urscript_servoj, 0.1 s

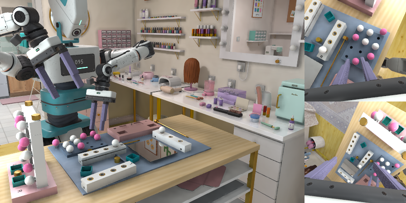R joints 143 60 -122 95 -63 78 -69, 508 -305 307, 36 25 -90, -91 -12 -40, 128. L joints 104 10 -105 106 91 -57 26, 387 -96 81, 12 -32 -94, -94 -34 0, 38. Torso joints 364. Base. Camera 1273 -780 503, -61 74 -27, 77 64 1
servoj([2.5022, 1.0515, -2.1213, 1.6594, -1.0922, 1.3691, -1.1997]) # right
rq_move(0) # right
servoj([1.8180, 0.1812, -1.8278, 1.8546, 1.5915, -0.9883, 0.4614]) # left
rq_move(179) # left
set_torso([0.364])
set_base([0.000, 0.000, 0.0000])

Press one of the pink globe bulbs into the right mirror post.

servoj([2.5019, 1.0528, -2.1214, 1.6600, -1.0923, 1.3682, -1.1998]) # right
servoj([1.8159, 0.1811, -1.8285, 1.8532, 1.5901, -0.9869, 0.4560]) # left
set_base([0.000, 0.000, 0.0001])
